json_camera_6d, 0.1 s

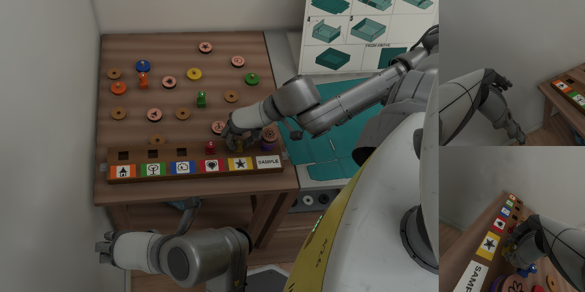R 54 -6 1050, -10 50 86, -99 -4 -9, 11, tips 16 37 133, 26 64 135, 7 65 135, -11 47 60. L -164 191 796, -10 18 98, 99 1 10, 104, tips 9 10 133, 25 -112 135, 6 -113 135, -11 -113 131. Base. Camera 1718, 7 -51 -86
{"right": {"position": [0.054, -0.006, 1.050], "rotation": [0.011, 0.863, -0.505, -0.995, -0.041, -0.093], "gripper": 0.011, "thumb": [0.016, 0.037, 0.133], "index": [0.026, 0.064, 0.135], "middle": [0.007, 0.065, 0.135], "ring": [-0.011, 0.047, 0.060]}, "left": {"position": [-0.164, 0.191, 0.796], "rotation": [-0.007, -0.984, 0.180, 0.995, 0.011, 0.100], "gripper": 0.104, "thumb": [0.009, 0.010, 0.133], "index": [0.025, -0.112, 0.135], "middle": [0.006, -0.113, 0.135], "ring": [-0.011, -0.113, 0.131]}, "base": [0.000, 0.000, 0.000]}

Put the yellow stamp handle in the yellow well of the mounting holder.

{"right": {"position": [0.054, -0.007, 1.048], "rotation": [0.011, 0.863, -0.505, -0.995, -0.041, -0.093], "gripper": 0.012, "thumb": [0.016, 0.037, 0.134], "index": [0.026, 0.065, 0.135], "middle": [0.007, 0.066, 0.135], "ring": [-0.011, 0.047, 0.060]}, "left": {"position": [-0.163, 0.191, 0.796], "rotation": [-0.006, -0.984, 0.179, 0.995, 0.012, 0.100], "gripper": 0.104, "thumb": [0.009, 0.010, 0.133], "index": [0.025, -0.112, 0.135], "middle": [0.006, -0.113, 0.135], "ring": [-0.011, -0.113, 0.131]}, "base": [0.000, 0.000, 0.001]}
